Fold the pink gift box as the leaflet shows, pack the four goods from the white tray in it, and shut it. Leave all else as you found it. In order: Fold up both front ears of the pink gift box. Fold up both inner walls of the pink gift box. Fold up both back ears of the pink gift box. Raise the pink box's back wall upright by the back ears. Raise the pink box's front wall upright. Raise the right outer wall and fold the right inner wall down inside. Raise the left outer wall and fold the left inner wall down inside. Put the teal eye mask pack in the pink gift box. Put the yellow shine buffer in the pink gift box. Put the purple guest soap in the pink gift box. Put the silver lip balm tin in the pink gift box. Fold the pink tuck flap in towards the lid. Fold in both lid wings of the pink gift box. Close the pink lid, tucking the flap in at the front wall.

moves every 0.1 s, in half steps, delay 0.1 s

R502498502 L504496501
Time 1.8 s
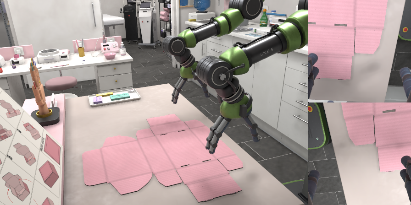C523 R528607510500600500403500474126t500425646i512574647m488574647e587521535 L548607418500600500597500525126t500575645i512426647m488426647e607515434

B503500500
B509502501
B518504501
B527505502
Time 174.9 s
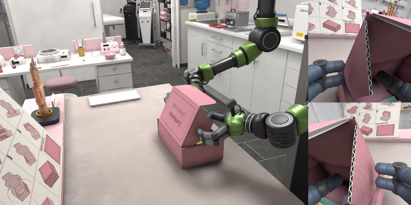C523 R508602474431521431431508572045t500468629i512530630m488530631e610556539 L523603430403522510508492599045t500532629i512471630m488470630e647556437

R548510522504520489500 L572502513505492485500i500499500
R557504528505510487500 L564498512503498487500
R557500526505504487500 L545498509502500491500
R548498522504500489500
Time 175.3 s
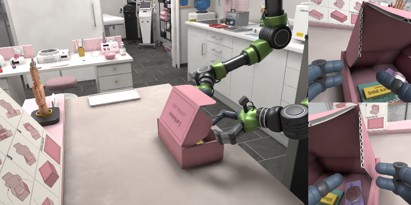C523 R516604478425528440440510579045t500468629i512530631m488530631e622554542 L535604432405531505502489599045t500532629i512470631m488470631e659554442

R532500515
R516500509501500496500
R507500503 L500500500
hold
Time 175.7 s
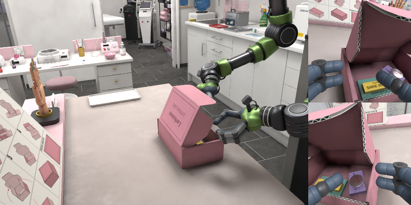C523 R521604481427533440441512580045t500468629i512530631m488530631e629553543 L537604432405532505502488599045t500532629i512470631m488470631e661553443

hold
hold
R515494505500496498500 L508494482505500493500
R530488508501494494500 L513486458507500484500
R552478513502488489500 L517476429512502471500
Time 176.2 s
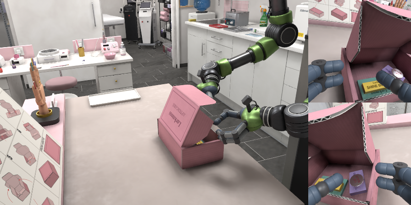C523 R523604481428533440440512579045t500468629i512530631m488530631e631552543 L537603431406534506501487599045t500532629i512470631m488470631e661553445

R564468512506484489500 L511470410518504459500
R556454502516474498500 L485468413521504448500
R538444487527468510500 L455470428524504441500
R519440475533462521500 L430474444523502438500
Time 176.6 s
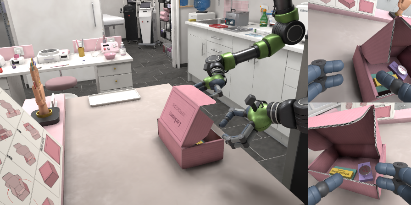C523 R533597482436540434431510572045t500468629i512530631m488530631e637550543 L538599417418555513499476597045t500532629i512470631m488470631e649555441

R508438470535462527500 L416476455521502438500
R501438467534460531500 L408484471517498437500
R503438469534460531500 L401490487510496436500
R505438468534462531500 L398498502506494435500
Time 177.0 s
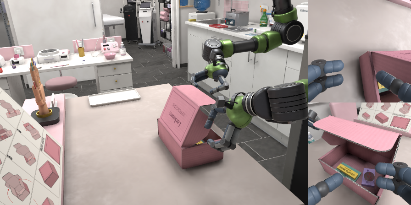C523 R534587476446545429417484553045t500468629i512530631m488530631e633551546 L523597409444580521488467594045t500532629i512470631m488470631e626555425

R503440469536462531500 L399502516502494436500
R494448464536462531500 L413510550494498446500
R482458457536462531500 L430518581489504457500
R470470449534462531500 L445524604485508469500
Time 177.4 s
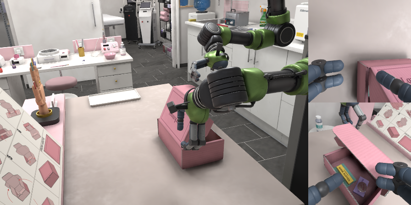C523 R534577470453551428413458526045t500468629i512530631m488530631e623554546 L506598414477595520475474593045t500532629i512470631m488470631e602547419

R461478445535460529500 L453526613484510475500
R456484440535460529500 L456526614485510477500
R454486441535462529500 L457526612485510477500
R462490447528468526500 L463522594487510480500
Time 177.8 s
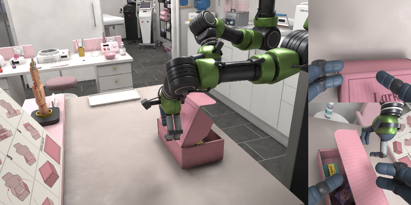C523 R527574460461559429420440495045t500468629i512530631m488530631e604556538 L498604433494599512477487597045t500532629i512470631m488470631e587540426

R471490461521476520500 L473516572491508486500
R485494479513486512500 L487508542494504491500
R496496491 L496502519
L501498506500500500500
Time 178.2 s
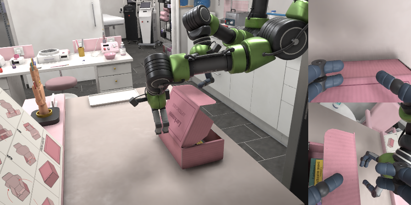C523 R522573454464563431429433476045t500468629i512530631m488530631e597556533 L493607445504600506481495598045t500532629i512470631m488470631e579534430

hold
hold
hold
hold
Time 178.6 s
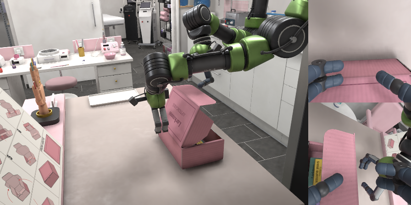C523 R522572453464563432430433476045t500468629i512530631m488530631e597556533 L493607445504600506481495598045t500532629i512470631m488470631e579534430

R500506502502500498500 L507524503
R500512502503500495500 L511550506
R496522501504500491500 L521566510
R494530499503500487500 L523562509500502500500
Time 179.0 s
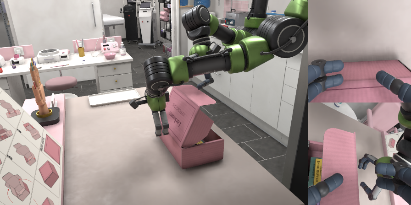C523 R522574454465565432428435475045t500468629i512530631m488530631e596555532 L494612446504600506481495598045t500532629i512470631m488470631e578533430

R494534499503502487500 L520542506
R498536500504502489500
R498536500504500491500
R498536498503500493500t500500501
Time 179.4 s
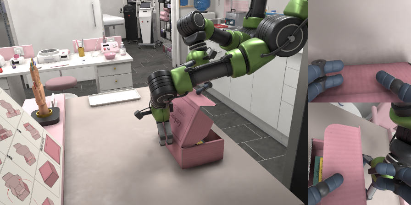C523 R520579453469568434424441474045t500469629i512530631m488530631e594555531 L496619447504600506481495598045t500532629i512470631m488470631e578533430

R495532497503500493500 L502498502
R493528497
R493520497501500496500
R496516499t500498501
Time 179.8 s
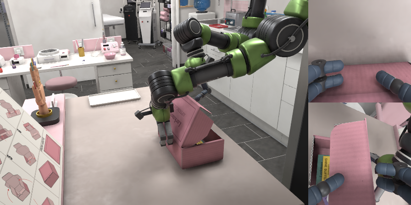C523 R519586453472571435421445473044t500470629i512530631m488530631e592555530 L496619447504600506481495598045t500532629i512470631m488470631e578533430

R502512500
R507510503
R513512503
R515516505
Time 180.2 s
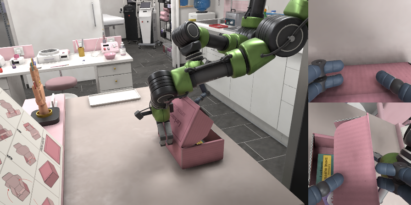C523 R519588453473571435421446473045t500468630i512531631m488531631e592555531 L496619447504600506481495598045t500532629i512470631m488470631e578533430

R520524506
R524530507i500497500
R526536508m500496499
R524530507i500497499
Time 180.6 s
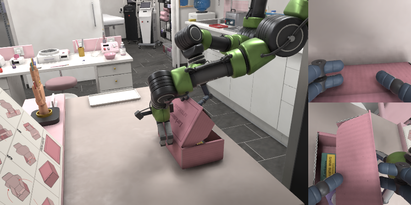C523 R522592454473571435421445473047t500467630i512532631m488532631e596556533 L496619447504600506481495598045t500532629i512470631m488470631e578533430

R522532507499500504500t500501500i500499500m500498500
R520532506496500511500t500505498i500498499m500497499
R517528504495500513500t500507497i500497499m500496499
R513522505495500513500t500506498
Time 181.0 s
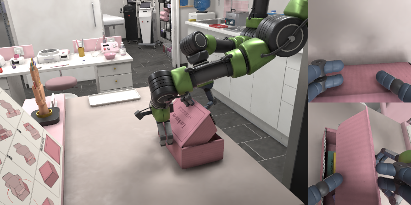C523 R525597455471570434422443474046t500468630i512530630m488531630e600556535 L496619447504600506481495598045t500532629i512470631m488470631e578533430

Ri500497500m500496500
R504506501499500504500t500501500i500498500
Rt500499501i500499500m500497500
Rm500498500
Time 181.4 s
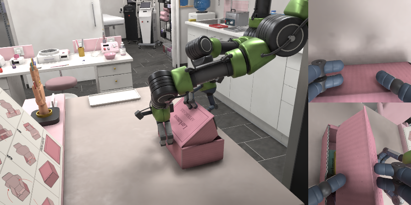C523 R527600456467567433426438475039t500472628i512528630m488530630e603556538 L497619447504600506481495598045t500532629i512470631m488470631e578533430

Rt500499501i500501500
Rt500499501m500499500
R500504500
R500508498500500498500
R498514498t500499500
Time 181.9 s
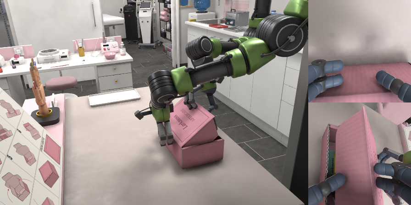C523 R527600456467567433426438475041t500471629i512528630m488529630e603556538 L496619447504600506481495598045t500532629i512470631m488470631e578533430

R497518497502500498500i500501501
R498524498501500496500
R502528500503500493500
R509528502505500487500m500499500
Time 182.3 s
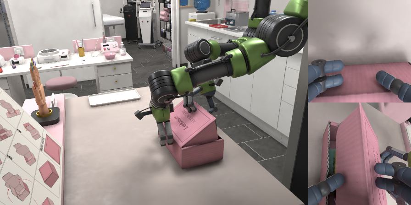C523 R526604456469568433424440474043t500469629i512529631m488530630e602556537 L496619447504600506481495598045t500532629i512470631m488470631e578533430

R515522505507500478500m500499500
R522518507509500475500
R526516508507500478500
R526520508505500485500
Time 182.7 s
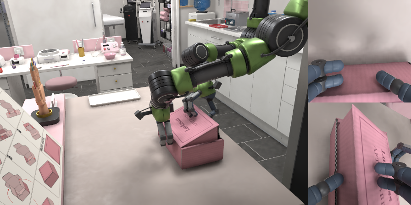C523 R529608456477574436418450472044t500469629i512529631m488532631e599556535 L496619447504600506481495598045t500532629i512470631m488470631e578533430

R523526509t500499500i500502500m500498500
R518532506
R513532505i500501500
R509528502m500497500
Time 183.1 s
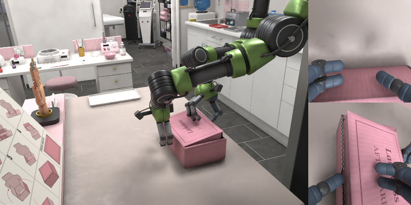C523 R532612458480576438416455472046t500469629i512530631m488533631e600556536 L496619447504600506481495598045t500532629i512470631m488470631e578533430

R504522501m500496500
hold
Rm500496499
R504504501
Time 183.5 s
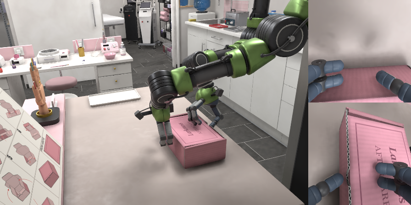C523 R533615458480575437416454472046t500468629i512530631m488532631e600556536 L496619447504600506481495598045t500532629i512470631m488470631e578533430

Rm500496500
Rm500495500
R502500502 L502496500
R502484502 L493482497
R504464507500500502500m500494499 L487462497
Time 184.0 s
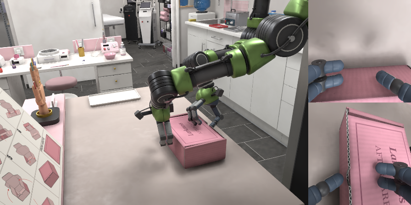C523 R533615458480576438416455471045t500468629i512530631m488530631e601556536 L496619447504600506481495598045t500532629i512470631m488470631e578533430

R510440525496500511500m500497499 L485432495
R517428548492500520500m500501500 L492412492500498502500
R523428569490500529500m500503501 L515410476502496508500
R527430578487500534500 L538422457501494514500
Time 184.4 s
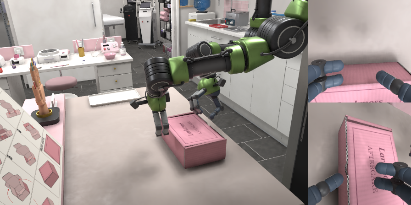C523 R535604465473571435421445473044t500468629i512530631m488529630e610556542 L494605445502600506481494598045t500532629i512470631m488470631e582536430

R529434584487500536500m500502500 L558442436502494518500
R526438580487500536500 L565456424503492522500
R521448569490500531500 L570466417503492524500
R516460552493500524500 L569470415503490524500
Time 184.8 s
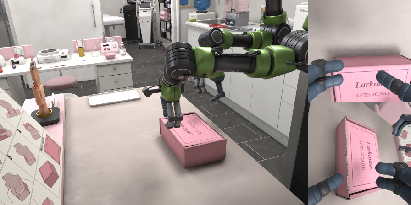C523 R539593479460559430434428478045t500468629i512530631m488530631e629552549 L504596432489599508477490597045t500532629i512470631m488470631e599547426

R511476530495502515500 L569470415503490524500
L566470420503490524500
L557474432502492520500
L544480449502494516500
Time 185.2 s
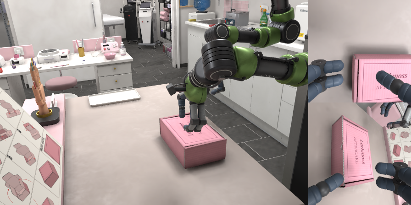C523 R540589483455555429439423480045t500468629i512530631m488531631e634550550 L514591419476597509474485595045t500532629i512470631m488470631e612551425

L526488470
hold
R500500502
L502498502498500500500
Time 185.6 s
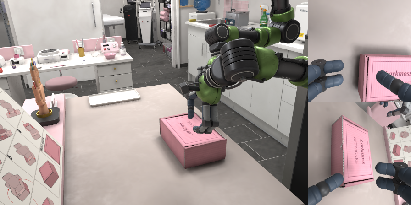C523 R540589483455555429439423480045t500468629i512530631m488531631e634550550 L518589414470595509473483595045t500532629i512470631m488470631e618553425

hold
hold
hold
hold
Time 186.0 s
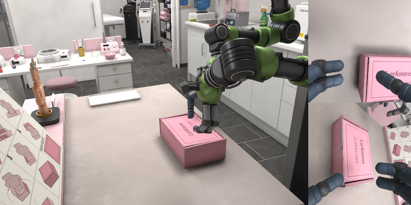C523 R540590483455555429439424480045t500468629i512530631m488530631e634550550 L518589414470595508473483595045t500532629i512470631m488470631e618553425

hold
hold
hold
hold
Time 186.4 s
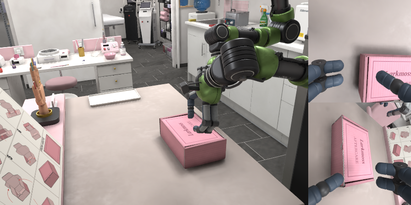C523 R540590483455555429439424480045t500468629i512530631m488530631e634550550 L518589414470595508473483595045t500532629i512470631m488470631e618553425

hold
hold
hold
hold
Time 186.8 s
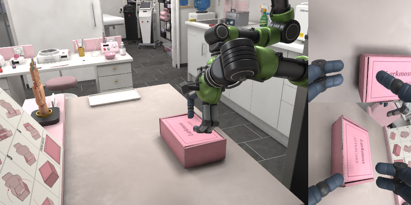C523 R540590483455555429439424480045t500468629i512530631m488530631e634550550 L518589414470595508473483595045t500532629i512470631m488470631e618553425

done
